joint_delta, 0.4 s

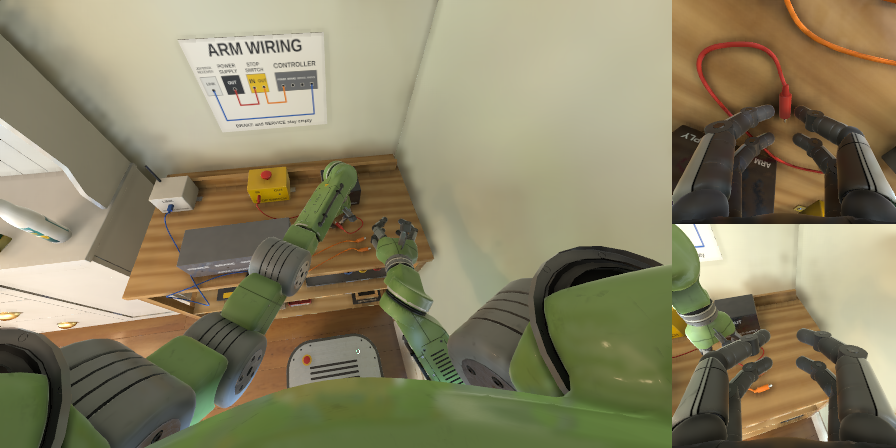R joints -26 -62 36 136 -23 -70 155, 401 -210 199, 87 -23 -43, -26 -97 0, 29, tips 18 -22 147, 18 22 147, -18 22 146, -18 -22 147. L joints -31 23 47 20 28 -105 4, 566 -73 17, 9 5 -100, -50 87 0, 21, tips 18 19 147, 18 -19 147, -18 -19 147, -18 19 147. Torso joints 697. Base. Camera 101 -11 730, 53 -7 -85, -14 -99 0

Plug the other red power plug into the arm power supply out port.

R500500500500500500500501t500500500i500500500m500500500r500500500 L500500499500499500500485t500491500i500508500m500508500r500492500 B500500500
